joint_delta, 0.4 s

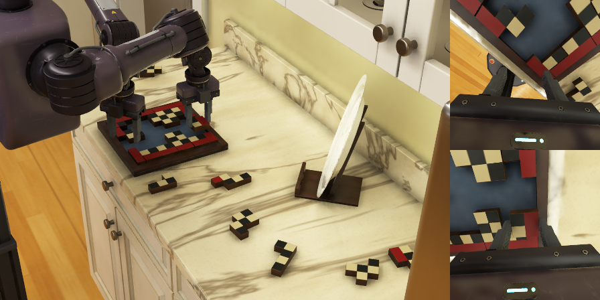R joints 93 -9 -120 56 -66 19 -105, 538 55 61, 0 0 -100, 99 -11 0, 46. L joints 96 26 -113 125 -71 -7 39, 319 77 79, 0 1 -100, 54 -84 -1, 61. Torso joints 860. Base. Camera -377 -1386 1096, 48 68 -55, 82 -57 0

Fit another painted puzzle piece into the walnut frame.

R498500499500501499501489 L499499500499500499499500 B500500500
